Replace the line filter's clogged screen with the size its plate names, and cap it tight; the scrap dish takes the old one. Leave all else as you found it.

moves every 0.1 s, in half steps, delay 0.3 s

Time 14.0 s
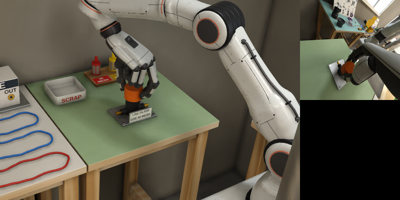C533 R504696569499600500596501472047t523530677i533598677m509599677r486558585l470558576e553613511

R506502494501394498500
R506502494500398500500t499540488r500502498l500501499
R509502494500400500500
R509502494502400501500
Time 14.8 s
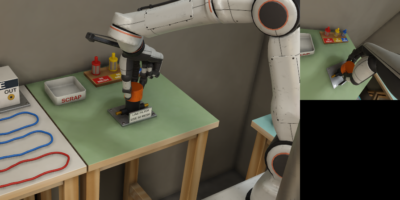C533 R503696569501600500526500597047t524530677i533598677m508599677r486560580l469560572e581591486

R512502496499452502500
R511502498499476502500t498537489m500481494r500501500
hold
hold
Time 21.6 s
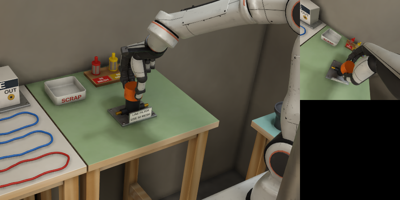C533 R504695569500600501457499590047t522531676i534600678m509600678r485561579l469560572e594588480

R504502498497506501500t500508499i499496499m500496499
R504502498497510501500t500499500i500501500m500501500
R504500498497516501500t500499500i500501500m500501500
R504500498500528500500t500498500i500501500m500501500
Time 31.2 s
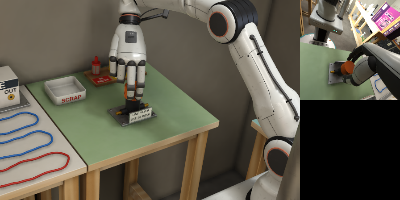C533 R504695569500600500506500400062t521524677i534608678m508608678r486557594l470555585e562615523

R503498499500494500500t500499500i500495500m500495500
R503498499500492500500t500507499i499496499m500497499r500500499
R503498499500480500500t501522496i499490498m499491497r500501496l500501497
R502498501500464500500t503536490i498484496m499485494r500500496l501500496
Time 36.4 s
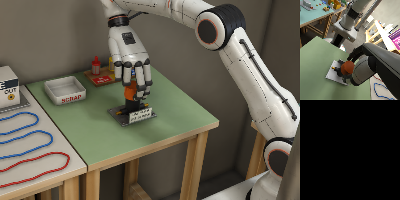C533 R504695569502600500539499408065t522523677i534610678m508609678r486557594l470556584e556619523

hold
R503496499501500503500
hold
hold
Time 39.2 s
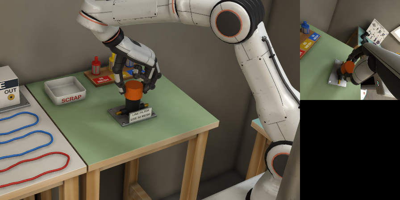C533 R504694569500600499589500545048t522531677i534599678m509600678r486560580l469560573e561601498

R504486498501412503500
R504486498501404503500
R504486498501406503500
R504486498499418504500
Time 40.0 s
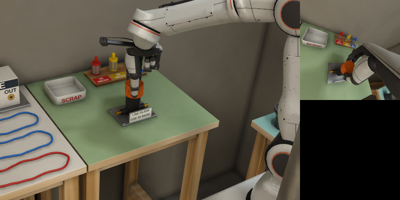C533 R504692569502600500489501599048t522531677i534600678m509600678r485561579l469560572e590588482

hold
hold
R503490499
R503478499
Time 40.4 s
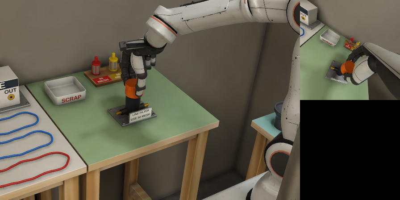C533 R504692569501600500459500591048t522531677i534600678m509600678r485561579l469560572e595588480

R498464499
R492456495500502500500
R467462481
R442476469498504499500
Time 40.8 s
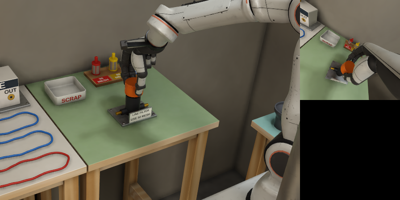C533 R504690569500600500460500591048t522531677i534600678m509600678r485561579l469560572e596587479

R422490458498506499500
R417502455500506500500t504539488
R416514452500504500500
R421526456500504500500
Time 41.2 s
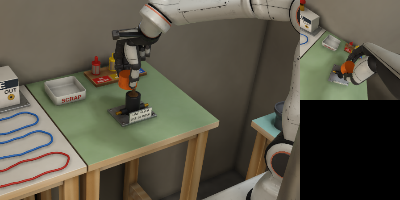C533 R497683565500600500462500592048t522531677i534600678m509600678r485561579l469560572e594588479

R433550463
R453572474499502502500
R473582482
R489578491
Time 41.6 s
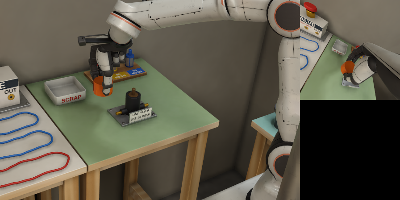C533 R478686555501600500466500594048t522531677i534600678m509600678r485561579l469560572e583590483

R498566496
R501552498
R503536499
R503524499
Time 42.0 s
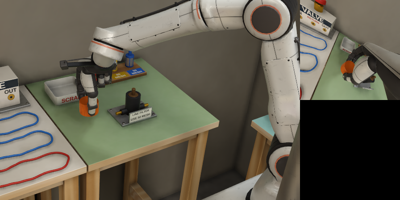C533 R470702551501600500467500594048t522531677i534600678m509600678r485561579l469560572e572594486

R503514499
R503508499
Rt505539488
hold
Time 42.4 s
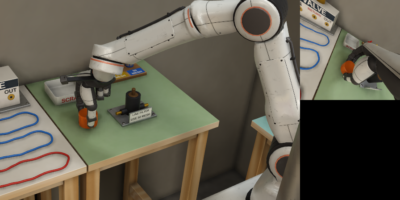C533 R470711551501600500466500594048t522531677i534600678m509600678r485561579l469560572e568595487

hold
Rt502520496i498490498m499490497
Rt499500500i500499500m500500501
R504502501t499499500i500501500m500501500
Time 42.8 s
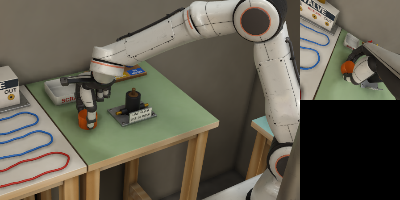C533 R470712551500600500466500594048t523531677i534600678m509600678r485561579l469560572e568595487

R504500501t500499500i500502500m501502500
Ri500502500m500502500
R503496499t500499500i500503500m500503500
R503488499t499493500i500508500m500509500r500497504l501497503
R503478499r500498504l500498504
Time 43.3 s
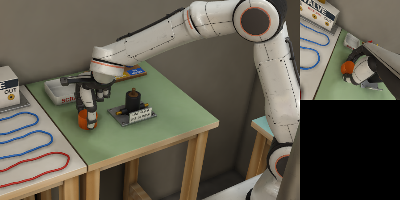C533 R470712551500600500466500594053t522528677i534602678m509602678r485561579l469560572e568595487

R503464499t499496500m500504500r500497509l501497507
R503454499i499501500r500500506l501499504
R503468499t500501500r500499504
Rr500500503l501500502
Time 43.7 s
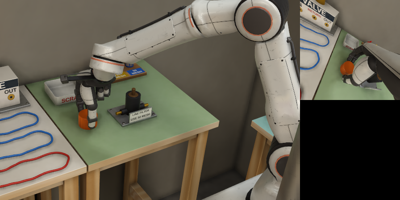C533 R470709551500600500466500594067t522522677i534609678m509611678r486559583l469558576e569595487

Rr500500503
Rr500500503l500500502
R503494499t500503500i500497500m500497500r500499503l501499504
R503474499t500509500i500491500m500491500
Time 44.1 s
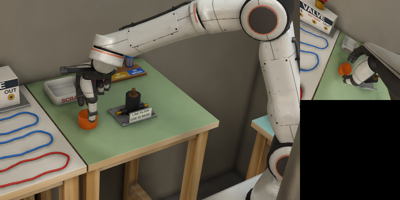C533 R470704551500600500466500594066t522522677i533610678m509610678r486558590l469556581e571594486

R503450502t500512500i500488500m500487500
R513428506t500512500i500488500m500487500
R529420514t500511500i500488500m500488500
R558436528t500510500i500494500m500494500
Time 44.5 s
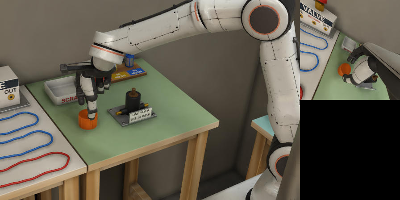C533 R470701551500600500466500594054t522528677i533604678m509604678r486557594l470555585e572593486

R582462542t500504500i500495500m500496500
R596484546t500501499m500498499
R600494549500500500500t500506498i500495499m500496498r500500498l500501498
R590502545t499502500i500500499m500499500r500500501l500501500
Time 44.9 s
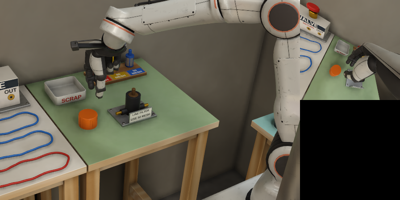C533 R479687555500600500466500594027t522542677i533591678m509591678r486557594l470555585e581590483

R579510540i500501500m500501501r500500501
R553524525r500500501l500500501
R532538514t500499500
R513534506
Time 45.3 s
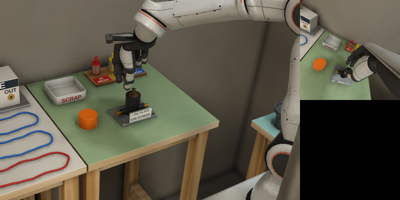C533 R499686565499600500466500594022t521545676i533588677m509588678r486557594l470556584e593588480

R504524501
R501512498
R501506498
hold
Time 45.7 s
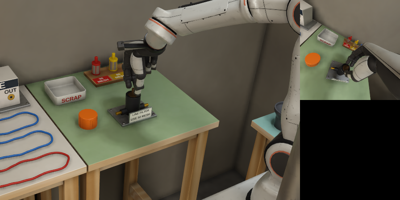C533 R504693568500600500466500594024t521544677i534589678m509589678r486557594l469556585e595588480

hold
hold
R501502503t500505500i500495500m500494500
R499504504
R499502504t500505500i500495500m500494500
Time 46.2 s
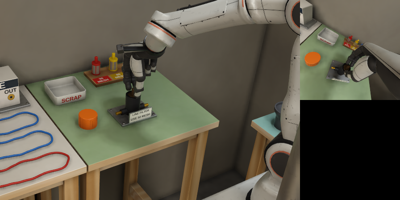C533 R504695568500600500466500594024t521544677i534589678m509589678r486557594l469556585e594588480

Rt500504500i500495500m500494500
Rt500504500i500495500m500494500
Rt500504500i500494500m500494500
Rt500505500i500494500m500494500
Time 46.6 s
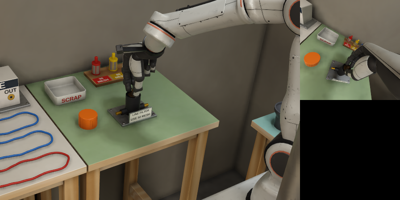C533 R504695569500600500466500594013t521549677i534584678m509583678r486557594l469556585e593588481

Rt500505500i500494500
Rt500503499i499498499m500499499r500500499
Rt501507497i499498498m500498497r500501497l501500497
Rt501510496i499497498m499496497r500500496l501501496
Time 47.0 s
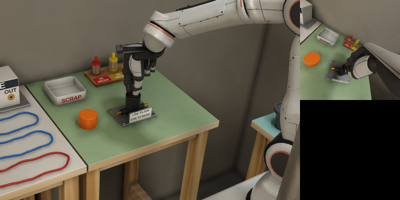C533 R504695569500600500466500594002t521553677i534577679m509575679r486557594l469556585e593588481

Ri499496498r500500496
R503492499i499495498m500495498r500500496l501501496
R502482501m500497499r500500496
R502470501i499494498r500501496l501501497
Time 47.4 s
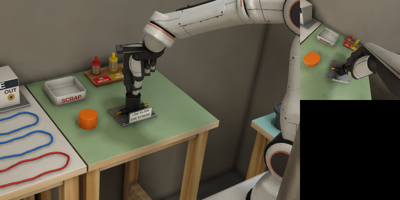C533 R504695569500600500466500594000t521555676i534577678m509575677r486557590l470557581e593588481

R500458500r500501496l500501497
R501442498
R496434502i498495499m500497499r499501496l500501497
R468444512
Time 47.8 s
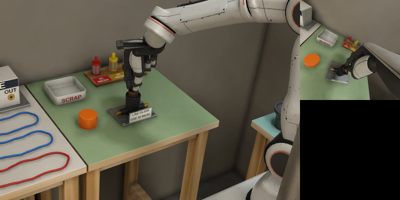C533 R504691569500600500466500594000t521555676i534577678m509574677r486558586l470558577e594588480

R436462525t501508498i498495498r499501497l500501497
R411484533
R406498534i499494498r500502498
R405502536
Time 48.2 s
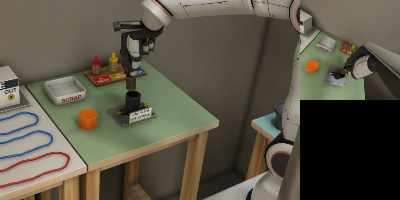C533 R499678571500600500466500594000t521556676i534577679m509573677r486559581l469559574e595587479

R404500537
R405502536
R406504534t501508498m500496499r500501500
R407506537
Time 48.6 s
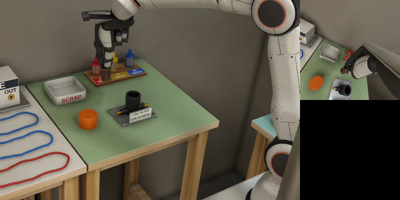C533 R478678579501600499466501594000t521556676i534577678m509573677r486560579l469560572e579592490

R410514535
R436532525
R461546515
R485546509
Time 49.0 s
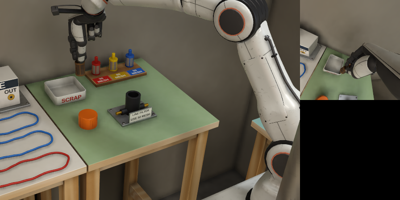C533 R457679586501600499466501594000t521556676i534577679m509572678r486561579l469560572e561602500

R498536503
R503522499
R503512499
R503506499
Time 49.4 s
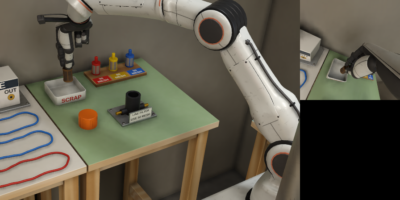C533 R449688589501600499466501594000t521556676i534577679m509572678r486561580l469560572e552611505

hold
hold
hold
R503508499t501507498m500498498
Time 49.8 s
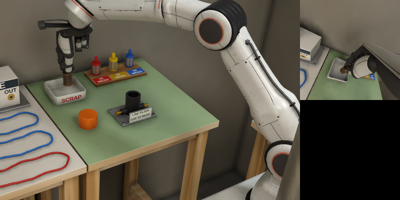C533 R449691589500600500466500594000t521556676i534577679m509572678r486561579l469560572e552611505

R503522499t501505498i498495498
R503534499m500499499l500499501
R503538499t500504499i499496499r499500501l501499501
R504532498t500504499r500499502l501499502
R504522498t500503499m500499500r500499503l501499502
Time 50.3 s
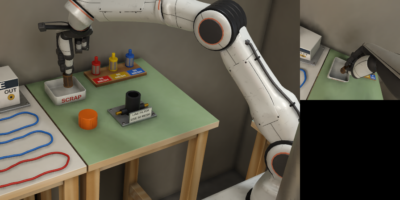C533 R449694589500600500466500594000t521556676i534577679m509572677r486561579l469560572e551611506

R503512499m500499500l501499502
R503506499m500500499r500499502l501499502
Rr500499502
R503502499l501500501
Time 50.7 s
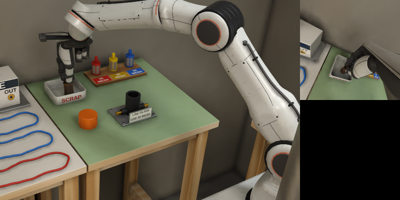C533 R449701589500600500466500594000t521555676i534578679m509572677r486560582l469558574e550612506

Ri499497499m500500501l500500501
hold
Rt501503500r500500501
R503504499t501499500i499501499m500505500r500499503l501500502
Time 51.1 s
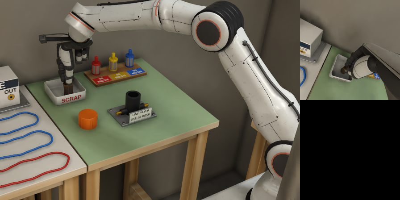C533 R449702589500600500466500594000t521555676i534577679m509572676r486559584l470557576e550612506

Rt500492500i501510501m500513501r500498504l501498504
R504506501t500488500i501512501m500518501r500497505l501498505
Rt500488500i501512500m500516501r500498504l501498504
Rt500494500i499505498m500512501r500500503l500500503
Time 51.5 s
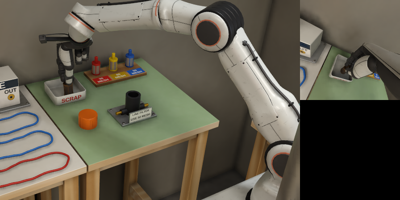C533 R449702589500600500466500594000t521555676i534578678m509572677r486558586l469557578e550613506

R504496498i499502499r500501502
R504482498i499500500m501505502r500501502l500501502
R503464499m501502501
R505442503500502500500m500498500
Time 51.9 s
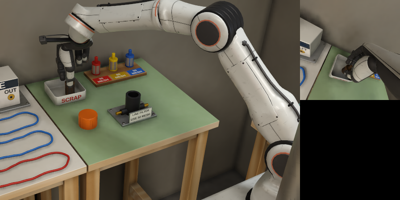C533 R449702590500600500466500594027t521542676i535591678m509591677r486556591l470555583e550613506

R513432513500506500500m500496500
R539446540500516500500
R562474567500526500500m500498500
R574494580500532500500
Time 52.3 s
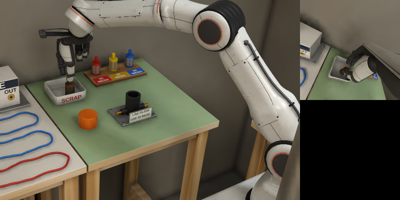C533 R450696590500600500467500594029t521542676i534591678m509595678r486557593l469556585e551611506

R579498583500534500500
R578500582500534500500
R578500582501534498500
R578502582501534498500
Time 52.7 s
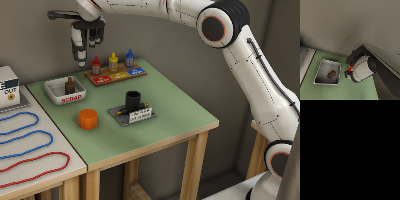C533 R461689602500600500484500599028t521542676i534591678m509591678r486557593l470556585e554611509

R578502582501534498500
R577502584501534498500
R574502580501532498500
R567502570501528498500
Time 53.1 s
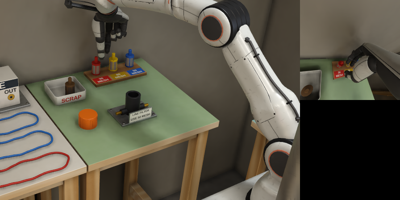C533 R477689620499600500509500600028t521542676i534591678m509591678r486557593l470556585e555615517

R555500558501524498500
R539504540501516498500
R526510526501510498500
R516512513501506498500
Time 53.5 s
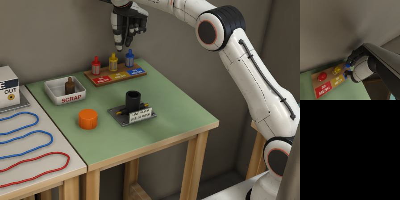C533 R493690637499600499533501594028t521542676i534591678m509591678r486557593l470556585e556623527

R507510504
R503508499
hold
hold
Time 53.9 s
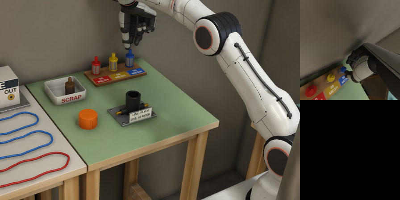C533 R499692644500600499541501591028t521542676i534591678m509591678r486557593l470556585e555629531

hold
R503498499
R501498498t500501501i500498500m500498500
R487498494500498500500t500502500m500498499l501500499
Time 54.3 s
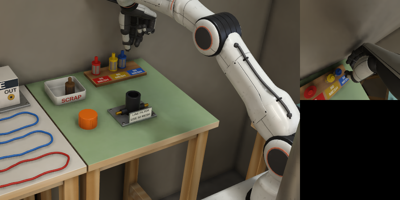C533 R499693644500600500542500591028t521542676i534591678m509591678r486557593l470556585e555629531

R474498488500496500500t500503499i500498499m500497499r500501497l501500497
R473498487500496500500t500501500i500499500m500499500r500500501l501500500
R478496490502496501500i500501500m500501500l500500501
R486498493
R492500495500498500500
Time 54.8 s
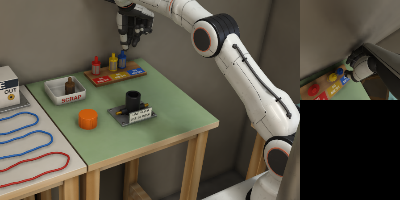C533 R496693643500600500540500592023t521544676i534589678m509589677r486557592l470556584e554630531

hold
R499498497
hold
hold
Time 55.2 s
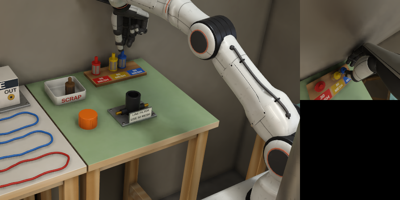C533 R492693641500600500538500592024t521544677i534589678m509590678r486557594l470556585e552631531

hold
R504510498t500503500i500498500m500498500
R502522497t500506500i500496500m500496500
R502528497i500496500m500496500
R501524498t500505500i500495500m500496500
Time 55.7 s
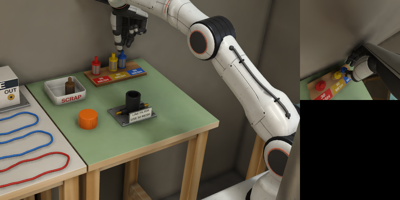C533 R492693641500600500538500593024t521544677i534589678m509590678r486557594l470556585e552631531

R503516499t500505500i500495500m500496500
R503508499t500505500i500495500m500496500
Rt500505500i500495500m500496500
Rt500505500i500495500m500496500
